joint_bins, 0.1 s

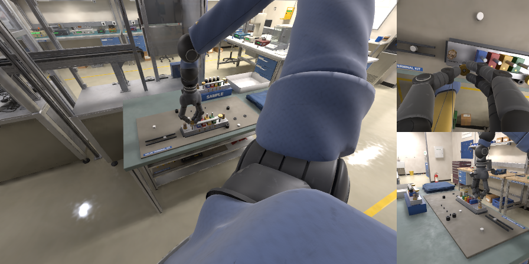R joints -18 132 2 131 -49 17 -105, 528 -478 107, 0 0 -100, -34 -94 0, 11, tips 0 -16 174, 15 16 177, -15 18 177. Torso joints 596. Base. Head -48 44. Camera 109 -69 586, 48 -53 -70, -74 -67 0

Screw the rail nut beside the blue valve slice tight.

128 127 128 127 128 128 165 11 128 124 129 128 130 129 128 131 128 129 128 128 128 128 128
